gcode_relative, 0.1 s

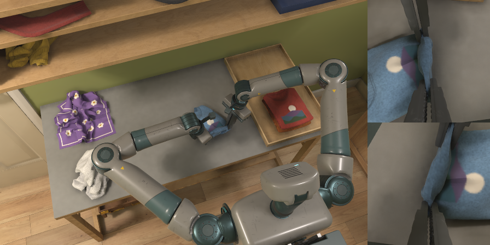R 539 -53 837, -5 16 -99, 93 37 1, 5. L 504 61 862, 12 -41 -90, -96 -28 0, 7. Base. Camera -106 368 2191, 47 -14 -87, -30 -95 -1

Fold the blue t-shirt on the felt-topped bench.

T1 G91 G1 X3.0 Y-0.7 Z14.1 A-1.2 B-0.2 C-0.8 S3.9
T2 G91 G1 X2.3 Y1.2 Z10.0 A0.9 B0.2 C0.2 S0.0
